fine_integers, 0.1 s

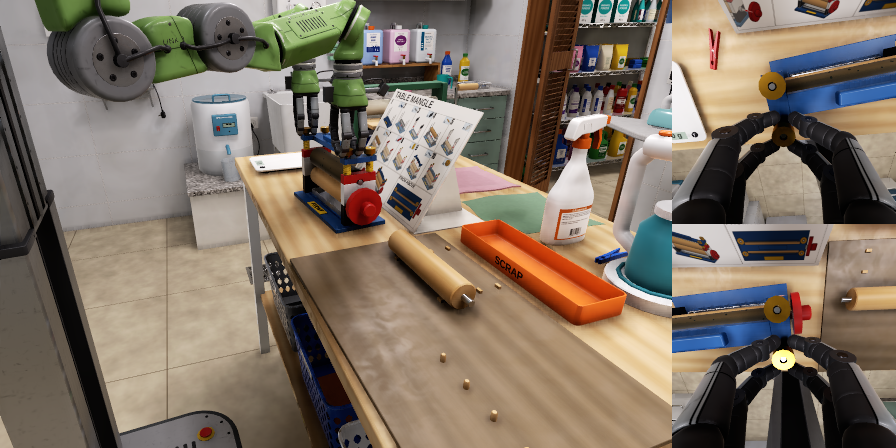R 530 11 192, 0 0 -100, -5 -100 0, 7, tips 19 -11 147, 18 12 147, -18 12 147, -18 -12 147. L 520 261 190, 0 0 -100, -18 -98 0, 8, tips 18 12 147, 18 -12 147, -18 -12 147, -18 12 147. Base. Camera 140 -877 443, 34 85 -40, 92 -38 -1
53037,1083,19231,31403,-745,-15,659,1877,-1073,14651,1842,1186,14652,-1842,1183,14692,-1842,-1161,14687,52030,26069,18965,31279,-2885,-14,766,1821,1161,14664,1842,-1205,14663,-1842,-1162,14667,-1842,1170,14683,0,0,0

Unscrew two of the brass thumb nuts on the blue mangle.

53009,1152,19165,31181,-3751,-29,0,1877,-573,14651,1842,686,14652,-1842,949,14671,-1842,-937,14670,52076,26065,18884,30877,-5734,-27,22,1821,661,14664,1842,-705,14663,-1842,-662,14667,-1842,570,14683,18,-9,-2
